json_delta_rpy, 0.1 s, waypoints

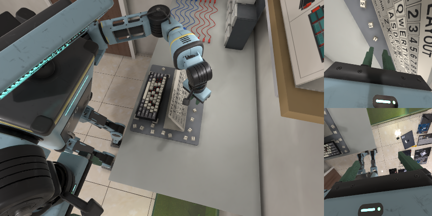R 344 -262 335, 0 0 -100, 0 -100 0, 110. L 576 182 115, 8 12 -99, -84 55 0, 26. Base. Camera 530 -233 770, -12 46 -88, 97 24 -1

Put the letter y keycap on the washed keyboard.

{"right": {"position": {"x": 0.3, "y": -0.2, "z": 0.5}, "rotation": {"roll": 0.0, "pitch": 0.1, "yaw": 0.0}}, "left": {"position": {"x": 17.9, "y": 3.0, "z": -57.1}, "rotation": {"roll": 0.2, "pitch": -0.3, "yaw": -19.1}}, "base": {"forward": -0.3, "left": 0.2, "turn_left": 0.0}}
